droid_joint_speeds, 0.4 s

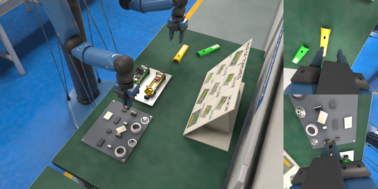R joints 7 10 98 -1 -108 78, 490 -270 83, 0 -1 -100, -100 -8 0, 13. L joints 1 5 108 0 -113 -86, 455 223 101, 0 0 -100, -100 -9 0, 46. Torso joints 717. Base. Camera 943 -801 940, -38 54 -75, 83 56 -2

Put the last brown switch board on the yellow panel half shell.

[-0.57, 0.04, -0.08, 0.00, 0.04, 0.57, 0.91, 0.00, 0.00, 0.00, 0.00, 0.00, 0.00, 0.51, 0.000, 0.000, 0.000, 0.000]
